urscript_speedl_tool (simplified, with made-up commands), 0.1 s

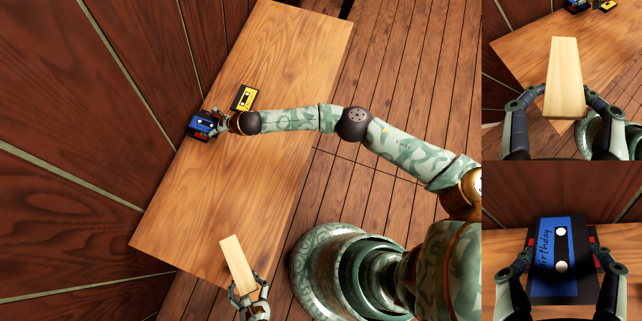R -115 705 387, -77 56 30, 36 0 93, 58, tips 0 -35 97, 0 34 97. L -5 592 -40, -30 64 71, 92 0 39, 33, tips 0 25 96, 0 -19 96. Camera 730, -2 93 35, 100 2 0

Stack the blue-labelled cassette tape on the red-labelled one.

right: speedl(in_tool([0.001, 0.004, 0.005, 0.00, 0.00, 0.00]), a=5)
right: rq_move(123)
right: set_thumb([0.000, 0.000, 0.000])
right: set_index([0.000, 0.000, 0.000])
left: speedl(in_tool([0.002, 0.002, 0.003, 0.00, 0.00, 0.00]), a=5)
left: rq_move(197)
left: set_thumb([0.000, 0.000, 0.000])
left: set_index([0.000, 0.000, 0.000])
